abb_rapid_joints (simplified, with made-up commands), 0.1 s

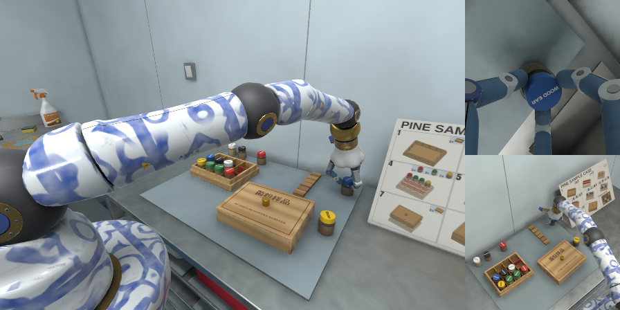R joints 22 76 19 32 -22 53 67, 775 -209 909, 35 -10 -93, 19 -97 17, 34, tips 0 -25 146, 21 12 146, -22 13 146. Torso joints 591. Base. Camera 69 -336 1282, 69 61 -39, 65 -76 -5
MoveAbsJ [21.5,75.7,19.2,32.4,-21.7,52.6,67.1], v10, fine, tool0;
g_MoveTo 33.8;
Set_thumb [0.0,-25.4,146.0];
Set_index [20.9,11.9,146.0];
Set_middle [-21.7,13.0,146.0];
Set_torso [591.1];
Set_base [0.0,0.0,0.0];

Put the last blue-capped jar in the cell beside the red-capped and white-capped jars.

MoveAbsJ [22.3,72.8,18.8,38.2,-21.8,49.8,68.3], v300, fine, tool0;
g_MoveTo 17.7;
Set_thumb [0.0,-19.9,144.6];
Set_index [13.7,8.0,142.9];
Set_middle [-13.7,8.1,142.8];
